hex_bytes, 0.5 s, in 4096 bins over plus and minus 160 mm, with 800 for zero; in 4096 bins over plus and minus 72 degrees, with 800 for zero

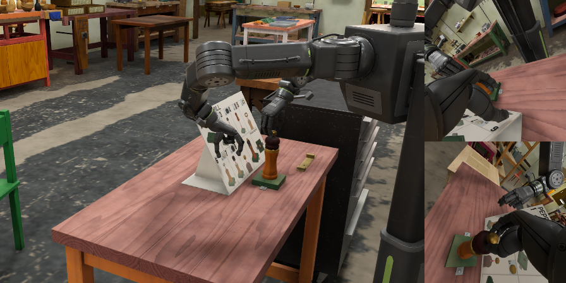R 227 505 1498, 1 100 2, -79 2 -61, 17, tips 11 26 104, 20 56 105, 5 55 105, -8 34 49, -18 33 44. L 73 538 1375, 12 99 -3, -97 11 -21, 50, tips 12 -8 105, 20 -70 105, 5 -71 105, -8 -34 56, -18 -33 51. Base. Camera 690, 1 34 94, 100 -4 0

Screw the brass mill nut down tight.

7FD80D7F07F1807CE0F6D7E678D81D80983780F80283E81B7F480C7F47FD8077F3803805801800800800607800800800800800800800800800800800800800800800800800800
